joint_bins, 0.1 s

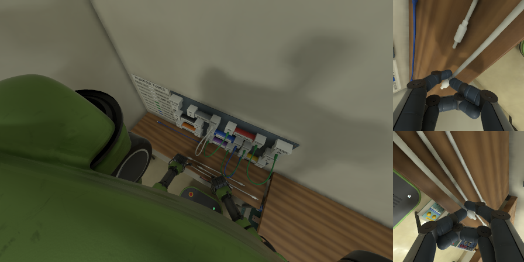R joints -51 -14 82 3 -76 85, 289 -89 794, 43 -42 -80, 70 -41 59, 0, tips 0 6 138, 12 19 147, -12 -19 99. L joints 4 -26 91 -4 -72 31, 294 295 795, 44 40 -80, -71 -39 -58, 0, tips 0 -7 137, 12 -20 147, -12 19 98. Torso joints 806. Base. Camera 90 33 1795, 43 24 -87, 49 -87 0

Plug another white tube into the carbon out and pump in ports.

126 122 138 127 124 121 0 128 128 128 128 128 128 128 128 128 128 122 141 131 124 120 0 128 128 128 128 128 128 128 128 128 128 128 128 128
